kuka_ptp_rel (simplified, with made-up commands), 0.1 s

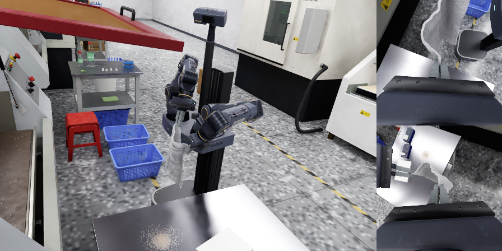R joints -77 62 -32 49 6 61 38, 404 345 1134, 42 31 -85, 36 -92 -15, 2. L joints 81 44 81 66 -30 96 -97, 428 471 1065, 14 -55 -82, -99 -12 -8, 3. Torso joints 523. Camera 1095 1296 1686, -56 -71 -43, -81 58 9

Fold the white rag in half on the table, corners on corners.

R: PTP_REL {A1 0.23, A2 -0.05, A3 1.61, A4 1.02, A5 -0.04, A6 -2.85, A7 -3.57}
R: GRIP(0.0)
L: PTP_REL {A1 0.03, A2 -0.14, A3 -0.53, A4 -1.77, A5 -1.40, A6 1.10, A7 -2.55}
L: GRIP(0.2)
